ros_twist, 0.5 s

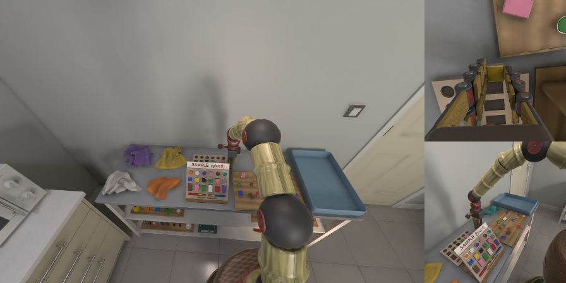R 691 -101 872, -1 -1 -100, -95 33 1, 25. Base. Camera 61 172 1742, 70 -16 -69, -22 -98 0

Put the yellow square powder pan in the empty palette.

twist: {linear: {x: 0.125, y: 0.200, z: -0.009}, angular: {x: 0.00, y: -0.01, z: 0.05}}
gripper: {position: 0.020}
cmd_vel: {linear: {x: 0.000, y: 0.000}, angular: {z: 0.000}}
